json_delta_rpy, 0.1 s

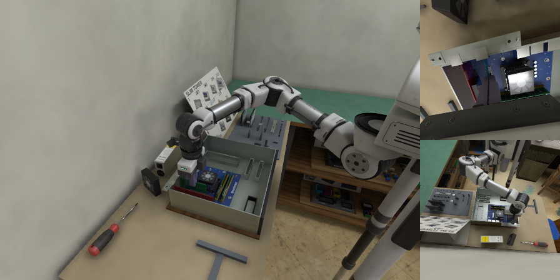R 649 299 70, 0 0 -100, 37 -93 0, 0. Base. Camera 228 666 623, 56 -61 -56, -73 -68 0

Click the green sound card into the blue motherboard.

{"arm": {"position": {"x": -0.1, "y": 0.0, "z": -0.6}}}
